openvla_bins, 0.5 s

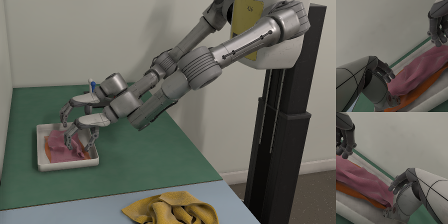R -375 50 1508, -38 89 25, -87 -25 -42, 46, tips 13 19 134, 25 81 136, 7 81 136, -12 82 132. L -316 118 1348, -37 90 24, 87 25 41, 47, tips 13 -20 134, 25 -83 136, 6 -81 136, -11 -80 132. Base. Camera 1477, 5 -93 -37

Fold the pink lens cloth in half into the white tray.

146 92 122 128 128 127 130 128 128 128 128 128 128 128 128 128 128 128 128 148 94 117 128 128 127 131 128 129 128 128 128 128 128 126 128 128 124 128 128 128 128
